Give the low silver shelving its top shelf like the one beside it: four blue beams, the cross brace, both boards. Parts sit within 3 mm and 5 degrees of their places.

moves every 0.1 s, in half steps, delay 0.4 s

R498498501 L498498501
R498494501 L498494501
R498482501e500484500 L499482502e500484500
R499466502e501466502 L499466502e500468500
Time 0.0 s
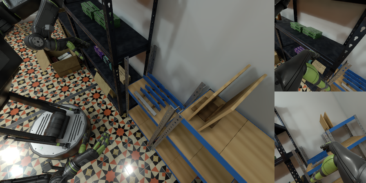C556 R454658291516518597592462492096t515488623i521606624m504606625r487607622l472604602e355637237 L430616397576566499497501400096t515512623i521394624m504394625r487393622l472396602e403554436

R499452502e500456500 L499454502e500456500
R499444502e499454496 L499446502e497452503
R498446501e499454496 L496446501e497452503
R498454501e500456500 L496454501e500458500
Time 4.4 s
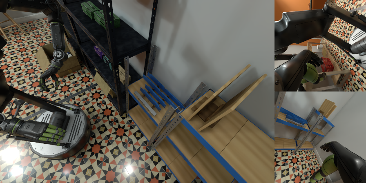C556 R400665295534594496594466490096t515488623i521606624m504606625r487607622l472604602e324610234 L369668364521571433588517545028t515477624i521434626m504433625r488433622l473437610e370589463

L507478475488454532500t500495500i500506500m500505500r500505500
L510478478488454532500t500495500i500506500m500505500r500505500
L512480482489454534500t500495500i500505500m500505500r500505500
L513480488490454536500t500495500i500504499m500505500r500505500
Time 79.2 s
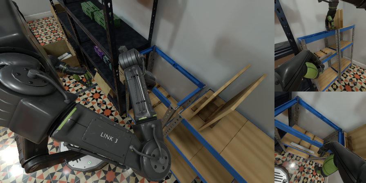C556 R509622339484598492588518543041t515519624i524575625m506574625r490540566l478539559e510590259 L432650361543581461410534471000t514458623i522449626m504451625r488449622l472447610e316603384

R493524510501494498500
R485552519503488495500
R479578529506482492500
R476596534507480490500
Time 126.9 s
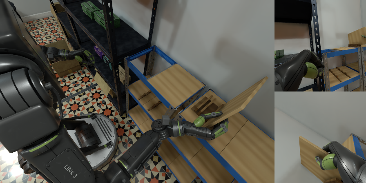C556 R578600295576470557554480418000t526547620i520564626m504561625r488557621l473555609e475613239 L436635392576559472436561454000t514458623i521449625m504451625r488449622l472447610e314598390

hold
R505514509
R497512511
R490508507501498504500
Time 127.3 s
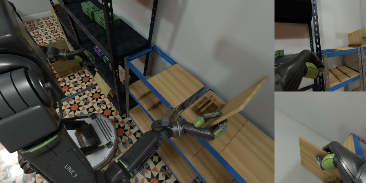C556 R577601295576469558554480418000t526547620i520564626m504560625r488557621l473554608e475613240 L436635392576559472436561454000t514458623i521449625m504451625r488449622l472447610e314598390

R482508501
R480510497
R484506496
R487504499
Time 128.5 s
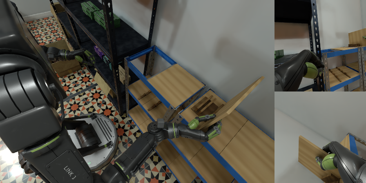C556 R574604294576470558555481418001t524547620i519564626m504562626r488559621l472556609e472614238 L437635392576559472436561454000t514458623i521449625m504451625r488449622l472447610e314597390

Rt500497500i501503500m500503500r501503500l500503500
Rt499496500i500505499m500505499r500505500l500504500
Rt495485502i501506499m500507499r500507499l500509500
Rt493485503i501503499m500505499r500506500l500510500
R500498500t494488503i501498500m499500500l500509500
Rt496494502m500498500l500504500
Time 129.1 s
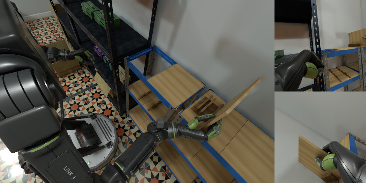C556 R574604294576471558555481419006t524545621i519567627m504564626r488561622l472557609e471614238 L436635392576559472436561454000t514458623i521449625m504451625r488449622l472447610e314597390

R504496499497500505500m500498500
R506496498493500512500t498498500
R508494500490500517500
R511494501489500520500
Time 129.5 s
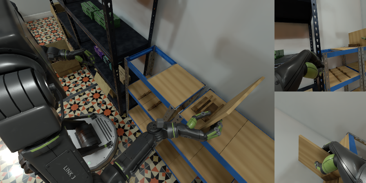C556 R573605295576471558556482419025t518530623i520570626m504570625r488568621l472568609e471614238 L436635392576559472436561454000t514458623i521449625m504451625r488449622l472447610e314597390

R516494504490500522500
R517496510490500522500
R516494512490500517500
R513496511493500512500
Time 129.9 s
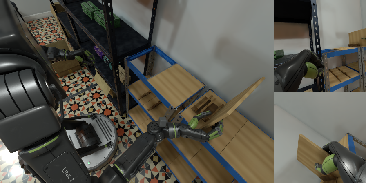C556 R575605294578480559557483420026t515526624i521568626m504568625r488568622l472569609e471612235 L436635392576559472436561454000t514458623i521449625m504451625r488449622l472447610e314597390

R509498508496500509500
hold
R501498502499500502500
hold
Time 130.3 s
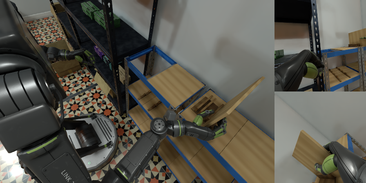C556 R578604295580496560559486421027t515526624i521568626m504568625r488568622l472569609e475608233 L436635392576559472436561454000t514458623i521449625m504451625r488449622l472447610e314597390

hold
hold
R502498499t500503500i500496499m500496500r500497500l500497500
R503498497t501510498i500493498m500498499
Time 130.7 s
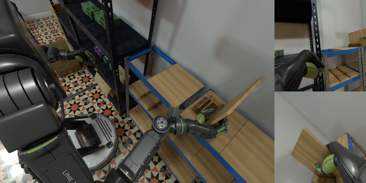C556 R580604296580501560560487421027t515526624i521568626m504568625r488568622l472569609e476607233 L436635392576559472436561454000t514458623i521449625m504451625r488449622l472447610e314597390

R505498495t500503500i500497500m500497500
R503498497500502500500t501511497i500494498m500497499
R502498499t499497501i500502501m500501501
Rt501509498i500495499m500498500r500494500l500495500
Rt499494502i500503501m500500501r500499500l500500501
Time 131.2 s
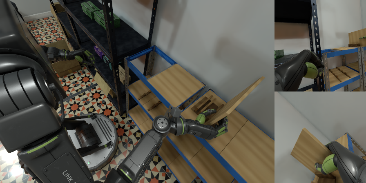C556 R580604296580501560560487421020t515530624i521564625m504565625r488566622l472567609e477607233 L436635392576559472436561454000t514458623i521449625m504451625r488449622l472447610e314597390

Rl500501500
Rt499494501i500502500m500495500r500495500l500495500
Ri500501500r500495500l500494500
Rm500495500r500495500l500495500
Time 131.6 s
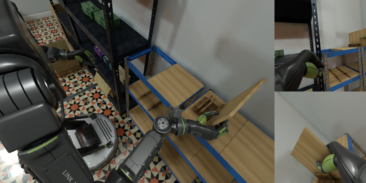C556 R581604295580501560559487420013t516535623i521562625m504564625r488564622l472565609e477607233 L436635392576559472436561454000t514458623i521449625m504451625r488449622l472447610e314597390

Ri500502500m500495500r500495500l500494500
Rm500495500r500495500l500494500
Rm500495500r500495500l500494500
Ri500501500m500500499r499500500l500499500
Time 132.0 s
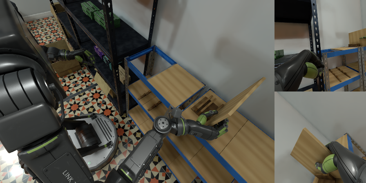C556 R580604295580501560559487420016t515530624i521563625m504560625r488559622l472561609e477607233 L436635392576559472436561454000t514458623i521449625m504451625r488449622l472447610e314597390

Rt502517495i500492498m500497498r500501500l500503500
Rt504533487i500483495m501492496l500503500
Rt506540478i499479491m501488494
Rt504534481i499484493m501485492
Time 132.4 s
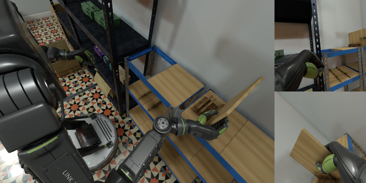C556 R580604295580501560559487420014t515530624i521565625m504554625r488553622l472554609e477607233 L436635392576559472436561454000t514458623i521449625m504451625r488449622l472447610e314597390

R498492501t504534481i499482493m501482491r500498500l500498500
R500484500501500498500
R501474502i501482492r501493497
R499464502501498498500t505535480r501493497
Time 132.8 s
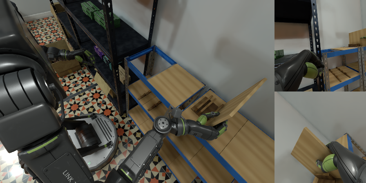C556 R581604295580501560559487420003t516539622i520558623m504555625r488555622l472557609e477607233 L436635392576559472436561454000t514458623i521449625m504451625r488449622l472447610e314597390

R496454501503498497500
R496444501505500496500r500496498
R499442502505500495500
R499444502
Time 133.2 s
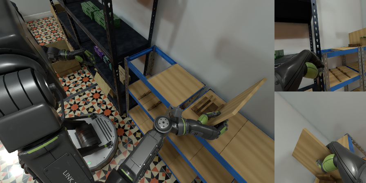C556 R581602295581500559559487420002t515539622i519557624m503554625r488553622l472555609e477606233 L437635392576559472436561454000t514458623i521449625m504451625r488449622l472447610e314597390

R499452502503500497500e514480492
R499462502503500497500t504536479m502484491r500498499
R498472501503500495500
R498480501
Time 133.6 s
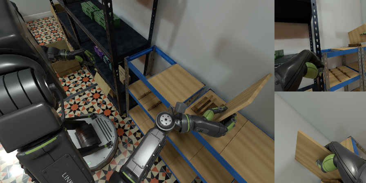C556 R581591295580497559559487420002t516538623i522557624m503554625r488552621l473555609e479603231 L437635392576559472436561454000t514458623i521449625m504451625r488449622l472447610e314597390

hold
hold
hold
R492494509496500495500
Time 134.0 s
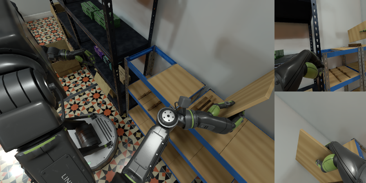C556 R581584295580494559558487420002t517538623i522557624m504553625r488550620l473555609e482600230 L437635392576559472436561454000t514458623i521449625m504451625r488449622l472447610e314597390

R482492516491500492500
R470490525487500489500t502536480r501500500
R462490534481502485500
R449490548474502480500
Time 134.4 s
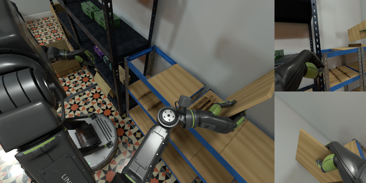C556 R581583295580494559558487420002t517538623i522557624m504553625r487550620l473555609e482600230 L437635392576559472436561454000t514458623i521449625m504451625r488449622l472447610e314597390

R438490559469502478500
R428498568468502476500
R423506574468502476500
R420514577466500476500t501536479i498482491m501483490e494532531
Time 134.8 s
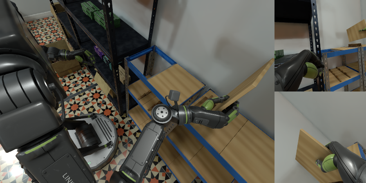C556 R575581300580494560556474422002t517538623i522557624m504553625r488551620l473555609e481601231 L437635392576559472436561454000t514458623i521449625m504451625r488449622l472447610e314597390

R419516579467500478500e493532533
R417520580469500480500e490536538
R417520580469500478500
R419524581468498476500
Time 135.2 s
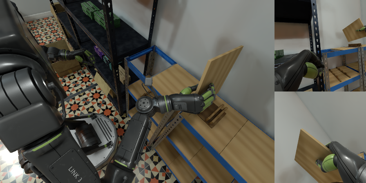C556 R560582315580496559549447431002t517538623i522557624m504553625r488551620l473555609e480607236 L437635392576559472436561454000t514458623i521449625m504451625r488449622l472447610e314597390

R423528578468498476500
R426534575470496473500t501536480r499500500
R431538572471492471500e498514528
R436542568470490469500e505508524
